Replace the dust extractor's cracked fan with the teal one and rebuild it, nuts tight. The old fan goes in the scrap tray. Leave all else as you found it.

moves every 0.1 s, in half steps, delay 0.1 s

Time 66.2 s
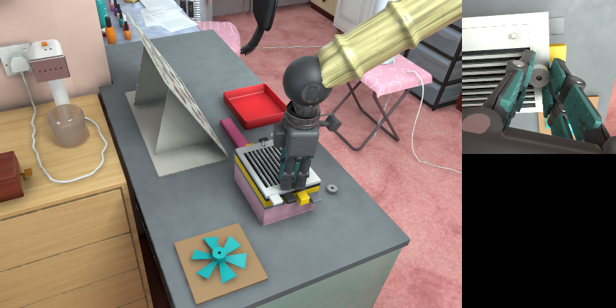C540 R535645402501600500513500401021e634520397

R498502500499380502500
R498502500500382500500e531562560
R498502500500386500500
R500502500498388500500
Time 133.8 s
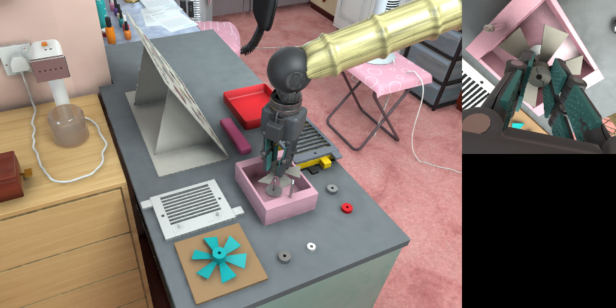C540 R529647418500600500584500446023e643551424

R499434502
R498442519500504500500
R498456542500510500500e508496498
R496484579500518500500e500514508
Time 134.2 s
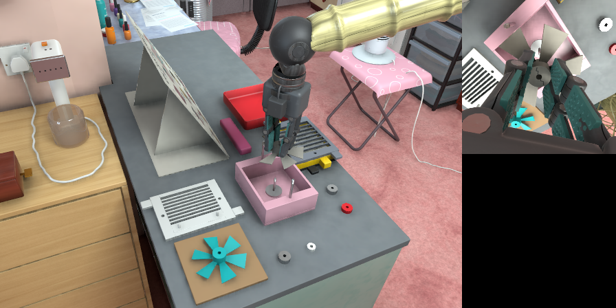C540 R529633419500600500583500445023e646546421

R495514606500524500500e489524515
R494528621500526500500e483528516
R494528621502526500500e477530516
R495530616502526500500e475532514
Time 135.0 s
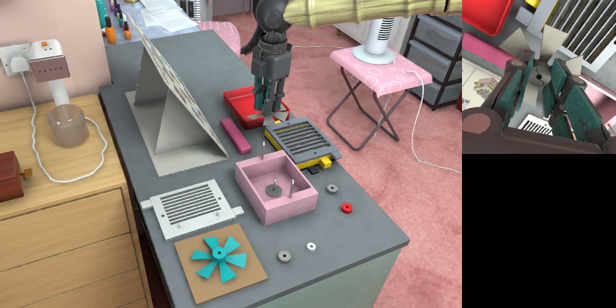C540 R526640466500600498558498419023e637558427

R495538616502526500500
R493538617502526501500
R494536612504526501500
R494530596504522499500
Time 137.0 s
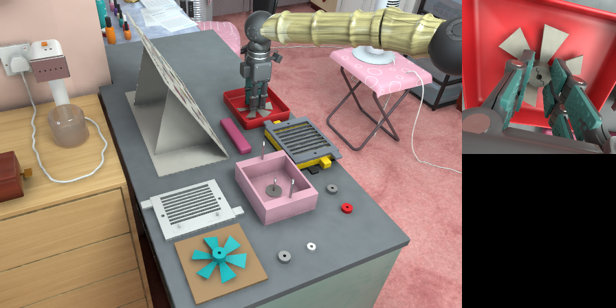C540 R523666506500600500530500405023e615584432

R500500498500500500515
hold
hold
hold
hold
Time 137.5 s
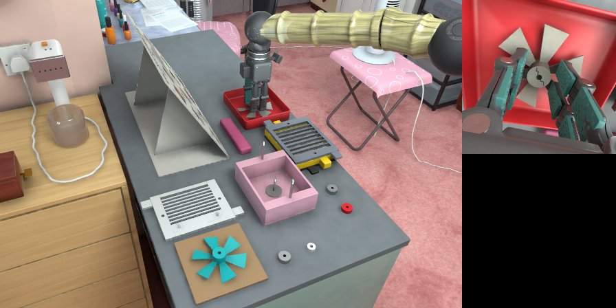C540 R523666506500600500530500405038e615584432

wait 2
R500482500
R500466498
R500458498
R499460496
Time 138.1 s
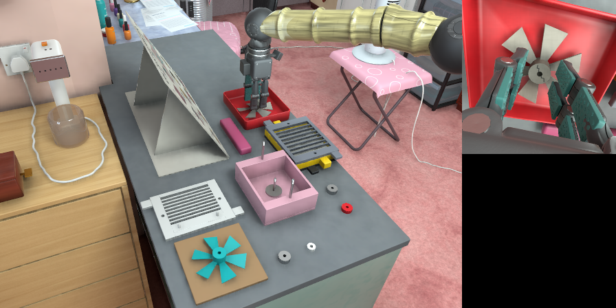C540 R523663506500600500530500405038e615582431

R496452483
R493442461500496500500
R486448425500492500500e535450492
R479464396500490500500e539448491
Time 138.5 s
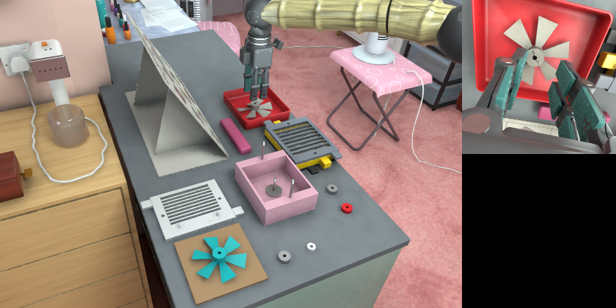C540 R522653502500600500531500405038e617575430

R477476386498488500500e534450488
R477476386498488500500e525452486
R476474384498488500500e519456485
R476474382498488499500e512458483
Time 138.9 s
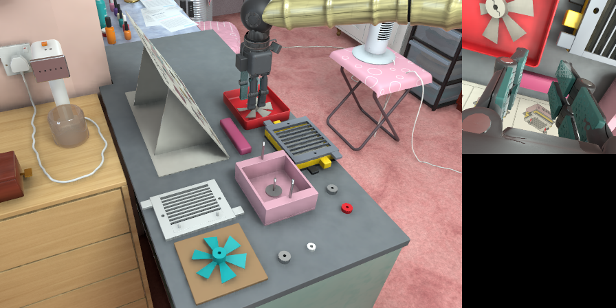C540 R518646479500600501539501408038e625564427

R476476382498488499500e506462482
R474476383498490500500e504464483
R476478384498490500500e500466482
R476482384498488499500e493468481
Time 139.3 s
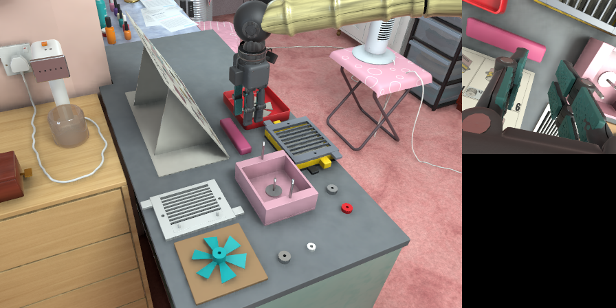C540 R513641454500600501546501411038e627555423

R476496382498488499500e485474481
R474512383498488500504e479480482
R476520384498488500500e475484483
R476522384498488500504e470488485
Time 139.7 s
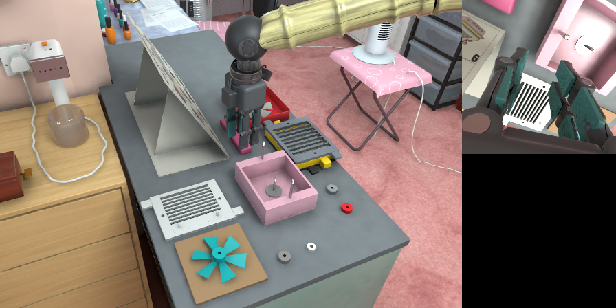C540 R509640429500600501554501416040e624548419

R476524384498488500500e463490482
R476526384498488500503e458490479
R476524384498490500500e454490478
R476524384498490500500e449492477
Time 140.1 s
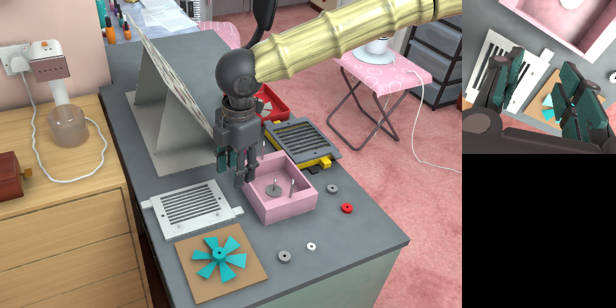C540 R504645404500600500561500421047e617545415

R477524386500488500500e446492474
R477524388500488500500e446494472
R479518406498490500500
R485514430498492500503
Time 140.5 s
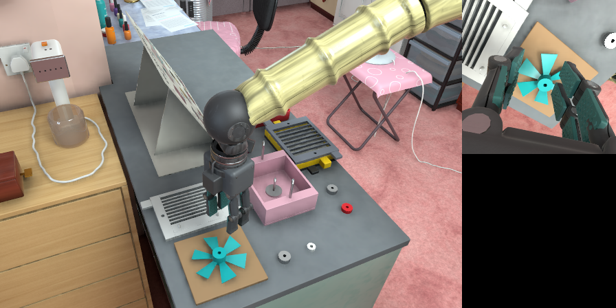C540 R500650379500600501568501426047e606543408

R493508463
hold
hold
R500500500
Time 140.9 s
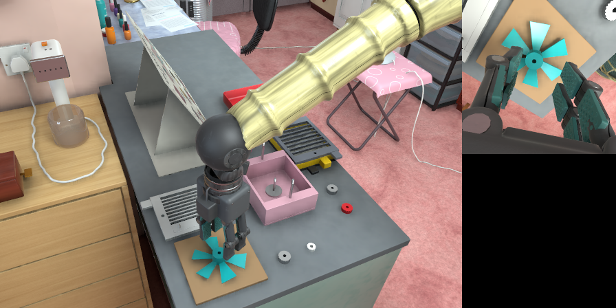C540 R498652369500600500570500429050e600542405

hold
hold
hold
R497522503500500500493
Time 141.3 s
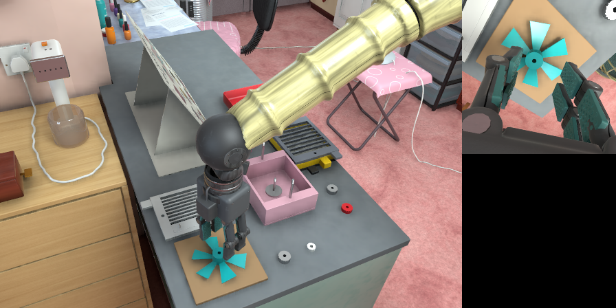C540 R498652369500600500570500429050e600542405

R491542506500500500490
R491546506
R495538505e485522508
R500530500
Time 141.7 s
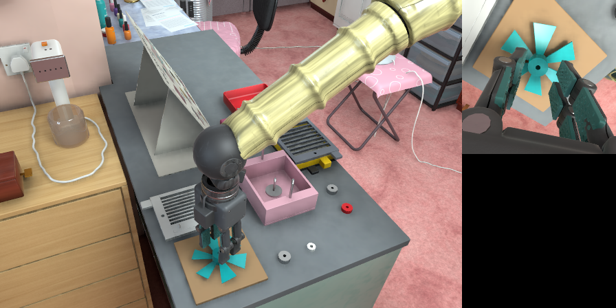C540 R497659370500600500570500429040e597545405

R500526500
R500514498
R500506498
hold
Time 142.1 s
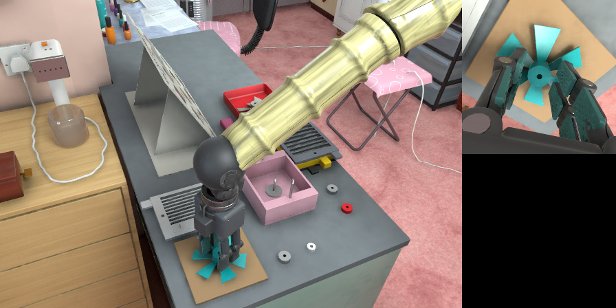C540 R497665370500600500570500429040e595548406

R500500500500500500460
hold
hold
hold
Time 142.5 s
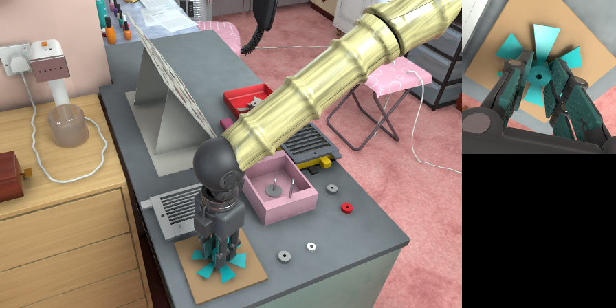C540 R496665370500600500570500429025e595548406

hold
hold
R500484500
R502468501
R509448510e528482504
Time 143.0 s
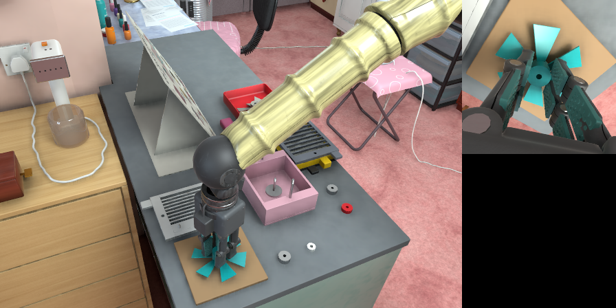C540 R496663371500600500570500429025e596547406

R518436524500498500500e544480510
R535436549500496500500e564484519
R549444568500494498500e581490528
R556448579500494498500e586494531
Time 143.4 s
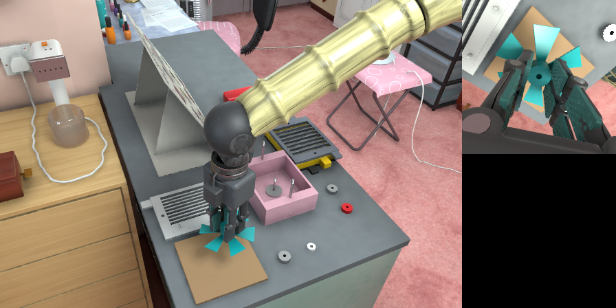C540 R502650378500600500572500430025e605543408

R557448581500494500500e587494526
R557450581500494500500e586498523
R559454581501492498500e581502522
R557464583501492498500e577508521
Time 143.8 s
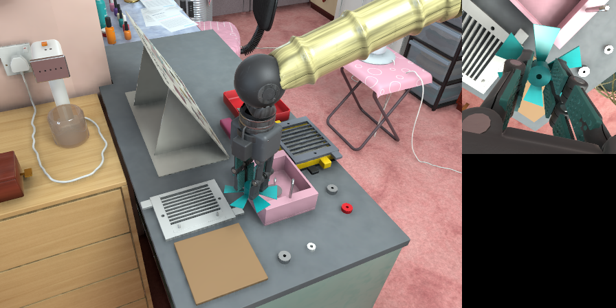C540 R514639396499600500575500434025e624542415

R558480585500494500500e573514521
R556512579500494500500e561524524
R549538568e545530524
R531552544501496498500e521530520
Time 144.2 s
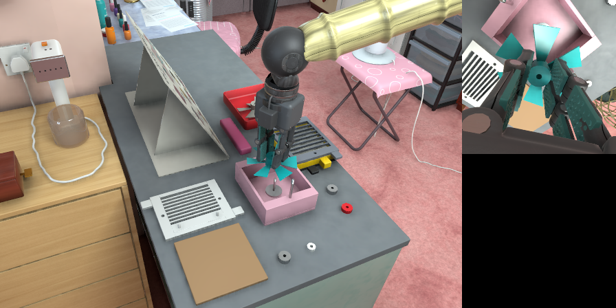C540 R526638414500600499578500438025e640545420

R513554521
R503550505
R500540500
R500522498
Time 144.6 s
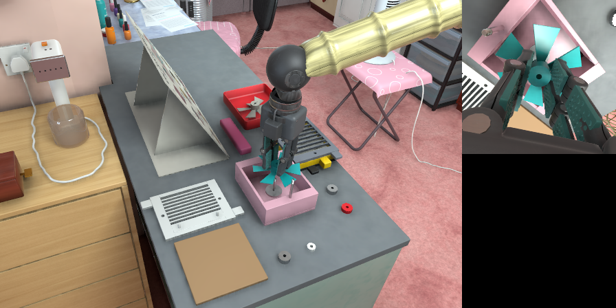C540 R529649418501600500579499439025e643551424

hold
hold
hold
R500500500
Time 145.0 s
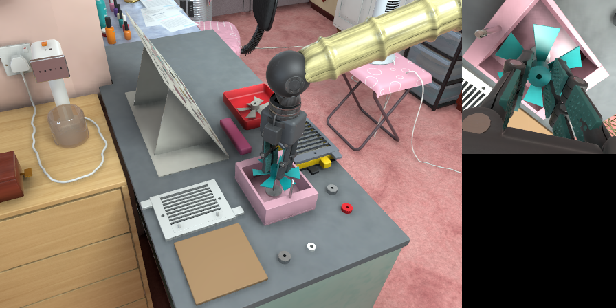C540 R529651418500600500579500439025e642551424

hold
R500504500
R500512500
R500518500
R500516498
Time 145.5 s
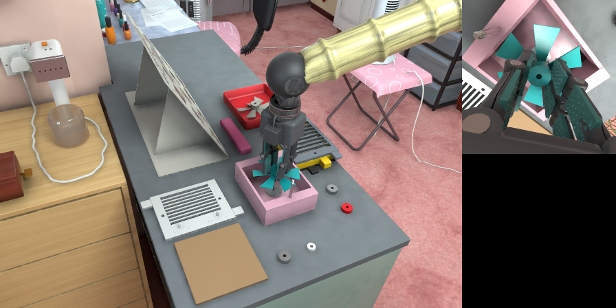C540 R529652418500600500579500439025e642552424

R500510498
hold
hold
hold
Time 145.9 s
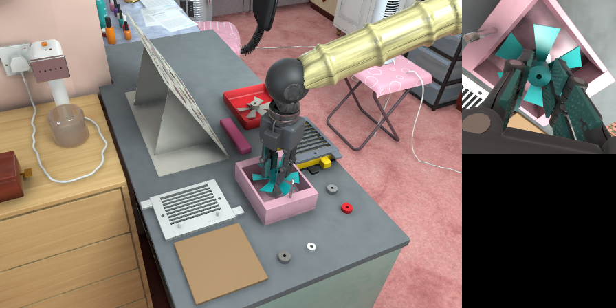C540 R529655418500600500579500439025e641553425

R500504500e501508504
R500510500
R498512500
R498510499
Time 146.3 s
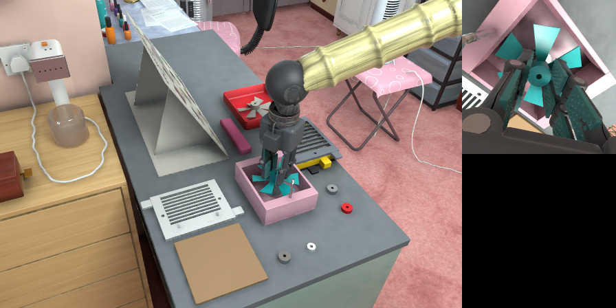C540 R529656418500600500579499439025e641554425

hold
R500508500
hold
hold
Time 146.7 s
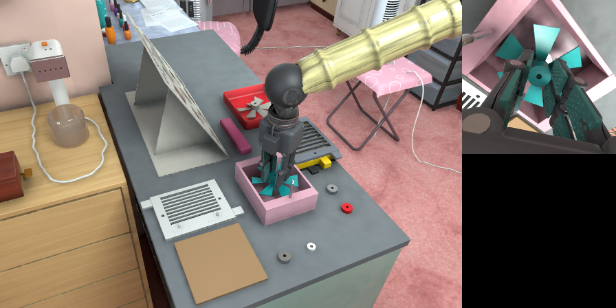C540 R529657418501600500579499439025e640554425

hold
hold
R500516500
R500532500
R500534500
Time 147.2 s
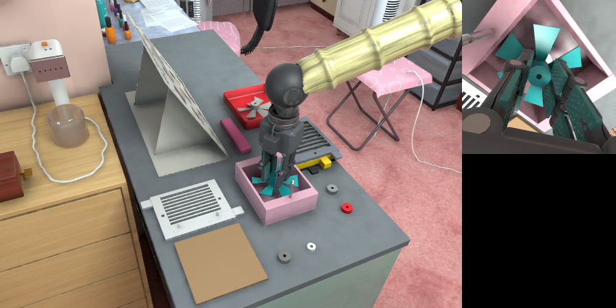C540 R529658418500600500579500439025e640555425

R500524500
R500512498
hold
hold
